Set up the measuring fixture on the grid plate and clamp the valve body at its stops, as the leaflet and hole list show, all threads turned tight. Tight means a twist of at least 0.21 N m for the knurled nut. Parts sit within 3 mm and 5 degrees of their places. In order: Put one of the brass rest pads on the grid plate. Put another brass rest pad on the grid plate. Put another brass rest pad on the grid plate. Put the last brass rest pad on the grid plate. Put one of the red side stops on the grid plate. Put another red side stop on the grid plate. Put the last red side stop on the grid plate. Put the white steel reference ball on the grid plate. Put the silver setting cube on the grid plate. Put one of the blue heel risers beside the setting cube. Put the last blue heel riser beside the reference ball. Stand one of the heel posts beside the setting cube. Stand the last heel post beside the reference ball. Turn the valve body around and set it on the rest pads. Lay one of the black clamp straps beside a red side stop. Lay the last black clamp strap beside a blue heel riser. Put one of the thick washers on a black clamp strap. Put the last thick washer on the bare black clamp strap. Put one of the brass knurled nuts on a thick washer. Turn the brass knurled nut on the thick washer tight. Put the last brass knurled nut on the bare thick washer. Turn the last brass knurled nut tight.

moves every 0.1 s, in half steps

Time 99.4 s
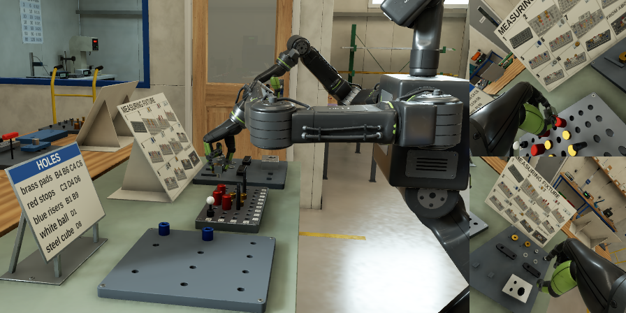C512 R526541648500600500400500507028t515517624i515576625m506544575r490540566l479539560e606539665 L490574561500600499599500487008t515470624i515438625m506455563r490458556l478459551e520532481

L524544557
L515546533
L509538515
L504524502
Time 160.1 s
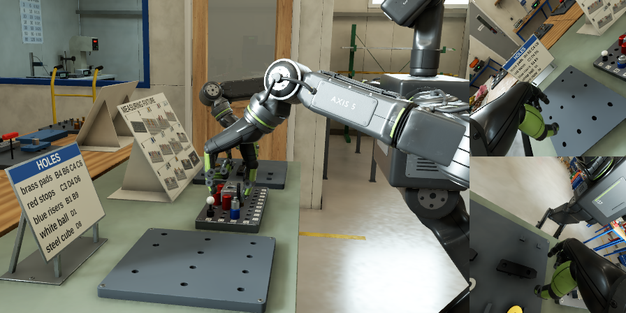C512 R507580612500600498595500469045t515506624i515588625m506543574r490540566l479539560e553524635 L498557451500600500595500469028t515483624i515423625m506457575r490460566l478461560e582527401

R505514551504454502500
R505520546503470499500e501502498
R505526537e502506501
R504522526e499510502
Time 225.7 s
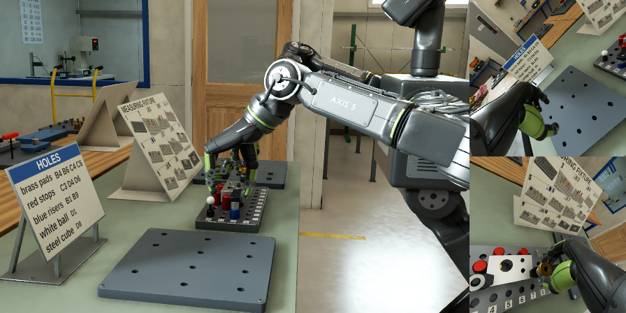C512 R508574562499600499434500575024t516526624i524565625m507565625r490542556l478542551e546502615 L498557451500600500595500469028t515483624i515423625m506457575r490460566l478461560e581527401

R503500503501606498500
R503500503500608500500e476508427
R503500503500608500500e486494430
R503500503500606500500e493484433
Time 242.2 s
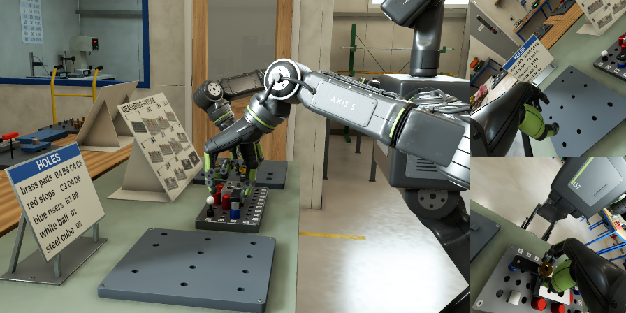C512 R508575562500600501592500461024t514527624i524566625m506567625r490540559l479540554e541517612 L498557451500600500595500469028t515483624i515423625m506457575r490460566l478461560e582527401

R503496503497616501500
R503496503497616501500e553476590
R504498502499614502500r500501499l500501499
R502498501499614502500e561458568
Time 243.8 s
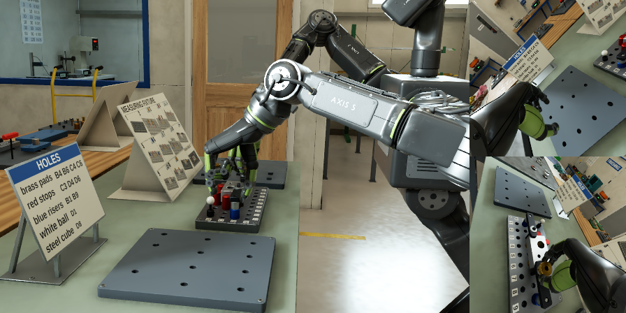C512 R508575562500600500427500431024t515528624i524566625m506567625r490542556l478542551e565478622 L498557451500600500595500469028t515483624i515423625m506457575r490460566l478461560e581528401

R504498502500530500500e499498497
R504498502500532500500
R502498501500532500500e492528527
R502498501500532500500t502514496i498491497m501493497r500501500e489534528
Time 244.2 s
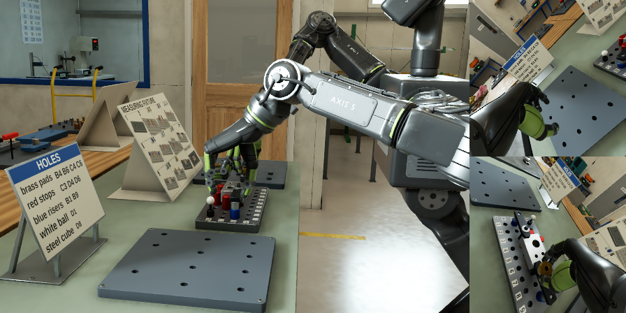C512 R508575562500600500412500452024t514528624i524566625m506567625r490542556l478542551e564481624 L498557451500600500595500469028t515483624i515423625m506457575r490460566l478461560e582527401

R502498501499530502500
R502498501499532502500
R503498499500556500500
R503498499500590500500e467490438
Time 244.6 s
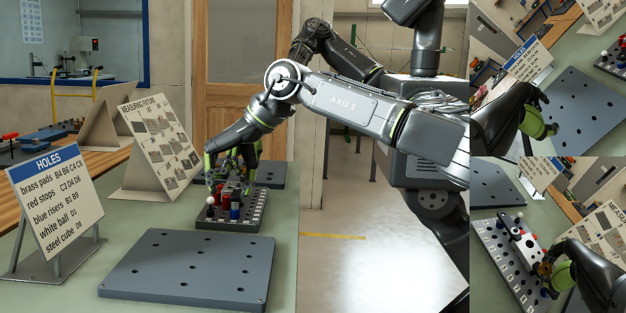C512 R508575562500600500402500480024t514527624i524566625m507567625r490543556l478542551e561484624 L498557451500600500595500469028t515483624i515423625m506457575r490460566l478461560e582528401

R502498501498610499500e456498423
R502498501500616500500e449516424
R503498499500616500500t504515496m500494498e440554444
R502498501500616500500e437578456
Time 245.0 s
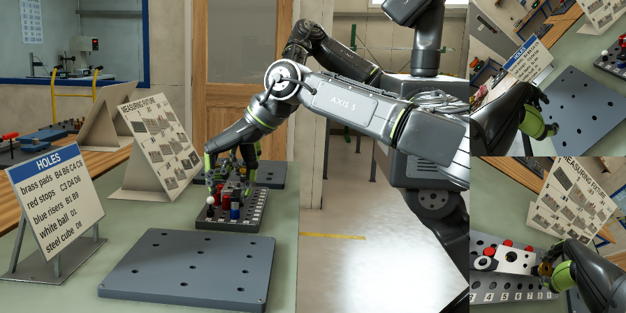C512 R508575562500600499419500559024t514527624i524566625m507567625r490543556l478542551e551489610 L498557451500600500595500469028t515483624i515423625m506457575r490460566l478461560e582528401

R504498502498616499500
R504498502500616500500e466534434
R502498501500616500500e477522435
R502498501500616500500
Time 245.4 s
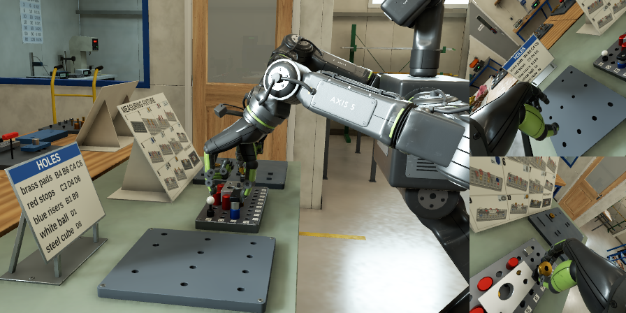C512 R508575562500600500493500600024t515527624i524566625m507567625r490543556l478542551e543498598 L498557451500600500595500469028t515483624i515423625m506457575r490460566l478461560e582527401

R503498503498596499500e485524465
R503498503498572499500e501486454
R503496503500546500500e512462446
R504496502500526500500e511468457
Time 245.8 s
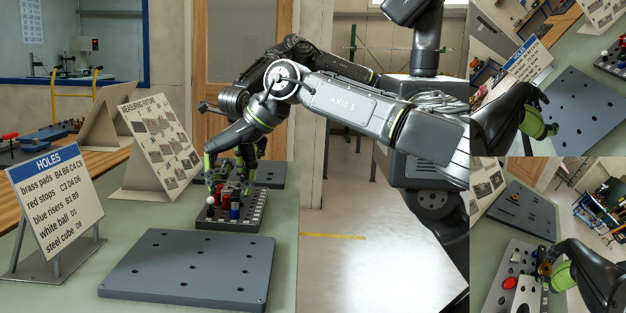C512 R508575562500600500548500588024t516527624i524566625m507566624r490543556l478542551e543497589 L498557451500600500595500469028t515483624i515423625m506457575r490460566l478461560e582528401

R503496503499512502500
hold
hold
hold
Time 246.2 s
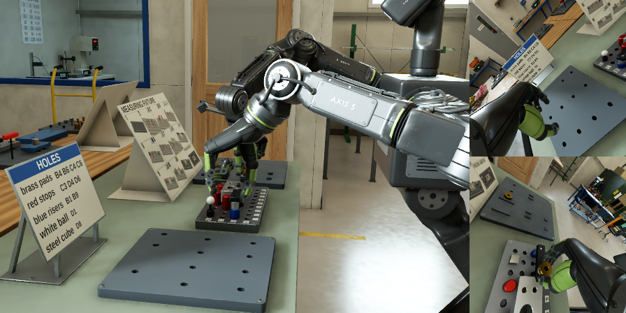C512 R508575562499600500552501585024t516527624i524566625m507566625r490543556l478542551e544495587 L498557451500600500595500469028t515483624i515423625m506457575r490460566l478461560e582527401

R503496503501498498500t501513497
R503496503501492498500t500506499i499496500m500498500e497508503
R503498503500470500500t500499500i500501500m500501500e495512520
R503498503500446500500t500498500i500503500m500503500e496514533
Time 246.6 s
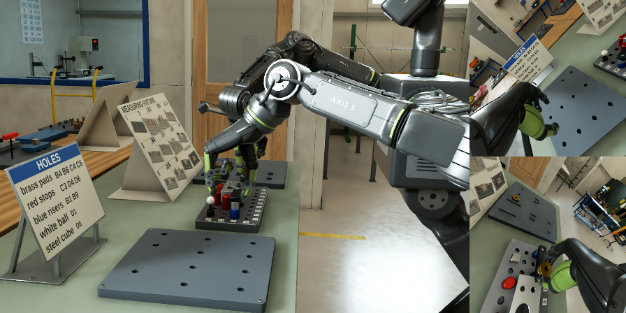C512 R508575562500600500539500592027t516525625i524567625m507567625r490543556l478542551e543496589 L498557451500600500595500469028t515483624i515423625m506457575r490460566l478461560e582527401

R504498502500418500500t500497500i500504500m500504500e500504538
R502498501500398500500i500503500
R502498501500388500500m500501500
R504498500500386500500t500499500i500501500r500499501l500499501e517492567
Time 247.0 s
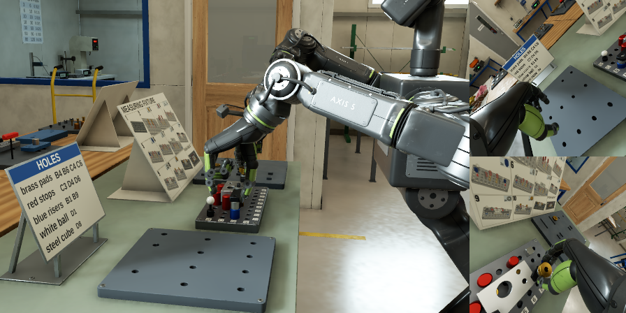C512 R508575562501600500464500593033t516522625i524570625m507570625r490543556l478542551e545494598 L498557451500600500595500469028t515483624i515423625m506457575r490460566l478461560e582527401

R504498500500386500500t499499500r500499502l500499502
R501498503499386502500i500501500m500501500r500499504l501498503
R501496503499386502500l501499504
R504498502500386500500i500501500r500497504e546508596
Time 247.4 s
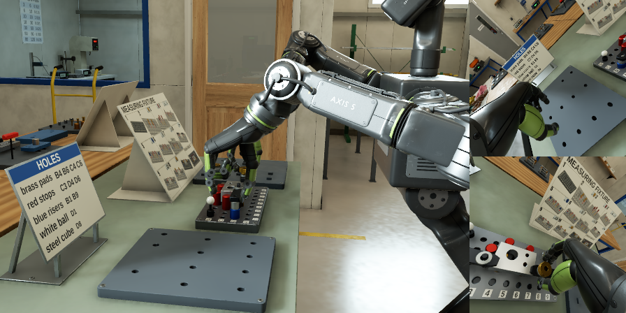C512 R508575562500600500406500534034t515522625i524571625m507571625r490541560l479540555e551494618 L498557451500600500595500469028t515483624i515423625m506457575r490460566l478461560e581527401

R504498502500388500500r500498504l500500502
R502498501500392500500m499500500l500500502e548518582
R501498503499408502500r500500502
R498498504497426501500r500500502l500500502
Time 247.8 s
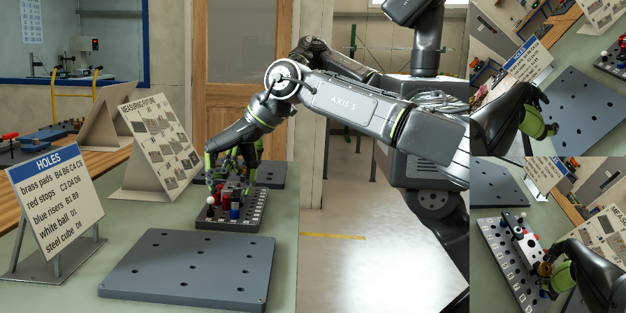C512 R508575562500600501405500468035t515522625i524571625m506571625r490539564l478540557e561497635 L499557451500600500595500469028t515483624i515423625m506457575r490460566l478461560e582528401

R501500503498436499500e519504522
R499498502498438499500r500501501l500500502
R499496502500440500500r500501501e503536523
R500498504500440500500l501500501e496574533
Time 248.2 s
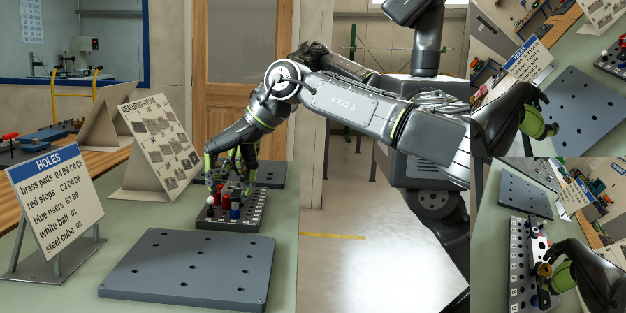C512 R508575562500600500434500424035t515522625i524571625m506571625r490540566l478540559e563501639 L498557451500600500595500469028t515483624i515423625m506457575r490460566l478461560e582528401

R502498505500440500500l501499501e491592529
R501498503499432502500e483602514
R502498501500420500500e473606496
R501500503500412500500e462594474
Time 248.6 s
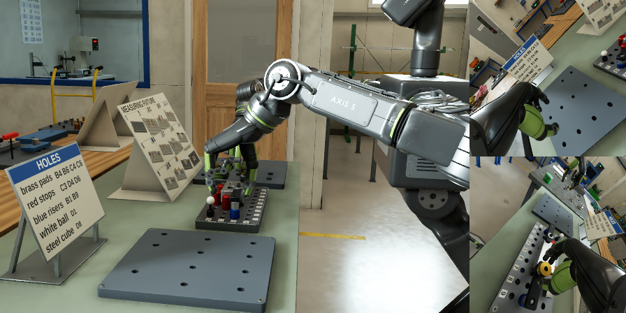C512 R508575562501600500482500402035t515522625i524571625m506571625r490540566l479539560e560522643 L498557451500600500595500469028t515483624i515423625m506457575r490460566l478461560e582528401

R501500503500402500500
R502498501502390501500
R502496501501384503500
R502498501500386500500e441494407
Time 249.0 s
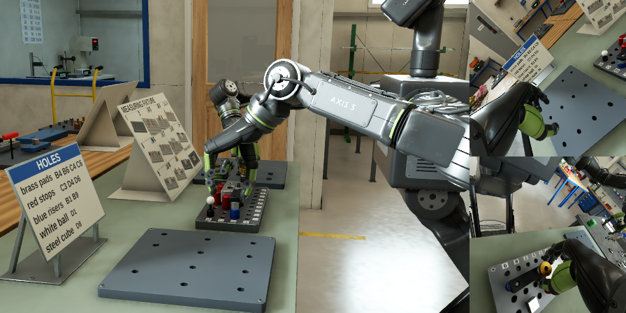C512 R508575563500600499559499419035t515522625i524571625m506571625r490540566l479539560e549531630 L498557451500600500595500469028t515483624i515423625m506457575r490460566l478461560e582528401

R502500501502384501500
R502498501504384502500e455470398 Le498498499
R502500501504384502500e467444404
R501496503504384502500e477434410
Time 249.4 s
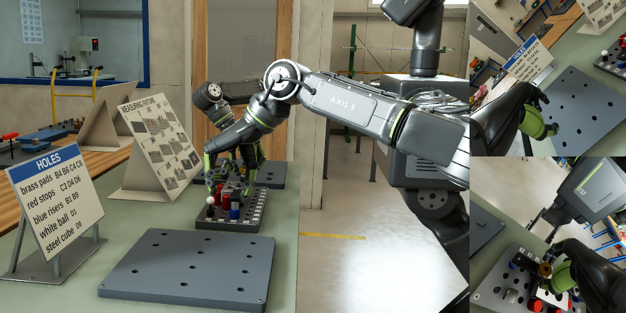C512 R508576562501600499600499491035t515522625i524571625m506571625r490540566l479539560e540525609 L498557451500600500595500469028t515483624i515423625m506457575r490460566l478461560e582528401

R500496504504384502500e487446423
R500496504504386502500e494452440
R500498504504406502500e501460463
R501498503502432501500
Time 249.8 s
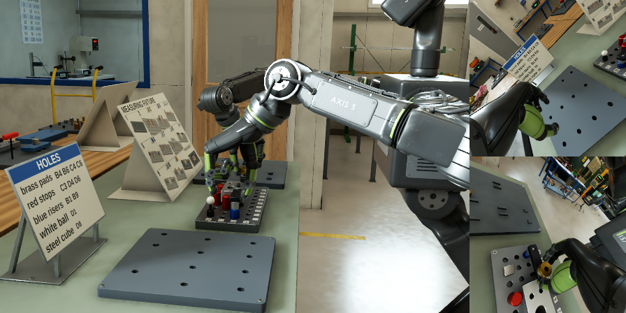C512 R508575562501600500579499562035t515522625i524571625m506571625r490540566l479539560e538515598 L498557451500600500595500469028t515483624i515423625m506457575r490460566l478461560e582527401

R501498503502458501500
R501498503501476503500
hold
R502496501500498500500
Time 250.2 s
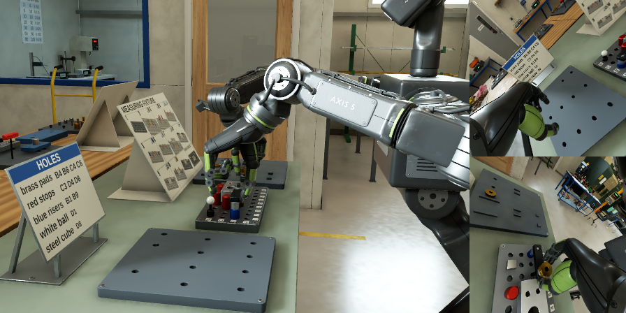C512 R508575562500600500568500573035t515522625i524571625m506571625r490540566l479539560e538513597 L498557451500600500595500469028t515483624i515423625m506457575r490460566l478461560e582527401

hold
R504498502
hold
Rt500506499i500496500m500496500
Ri500495500
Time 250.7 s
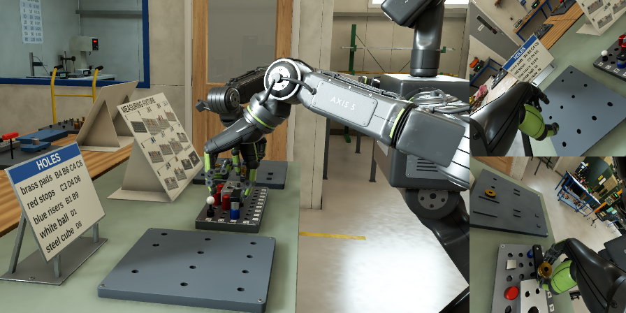C512 R508575562500600500568499573030t515524624i524569625m506569625r490540566l479539560e538513597 L498557451500600500595500469028t515483624i515423625m506457575r490460566l478461560e582527401

R502498501499502502500t500505500i500495500m500496500
Rt500499500i500495500m500496500
R503498503500502500500t499500500i500499500m501500500
R503498503500504500500t501513497i499495498m500495498r500500499l500500499
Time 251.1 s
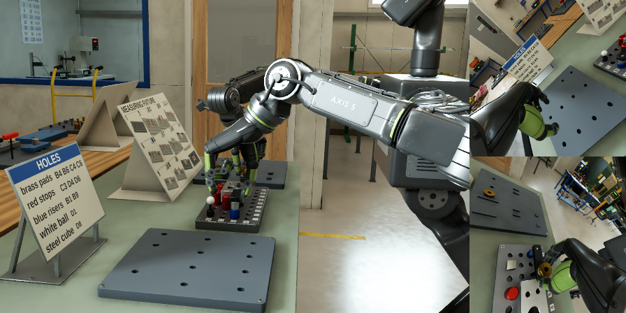C512 R508575562500600500569500572028t515524625i524566626m506567625r490540566l479539560e538513597 L499557451500600500595500469028t515483624i515423625m506457575r490460566l478461560e582527401

R502500501500508500500t502527492i498489497m500490496r500500497l500500497
R502498501500524500500t504536486i498484495m499485494l501500497e500502496
R504498502498546499500t504533487m499485494r500500497
R504498502497576501500t504534486i497483494m499483493r500500497l501501497e499514513
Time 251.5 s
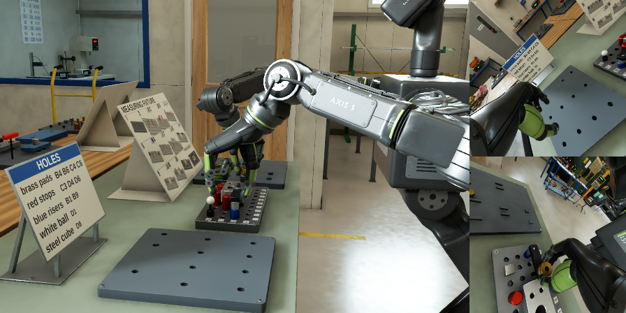C512 R508575562500600500585500552023t515528624i525565625m506567625r490540562l479539557e538514597 L498557451500600500595500469028t515483624i515423625m506457575r490460566l478461560e582528401

R504498502499600502500
R504498502499612502500r500500497l500500498e506510545
R504498502497614501500r500501497l500500498
R504498502497616501500e522502581
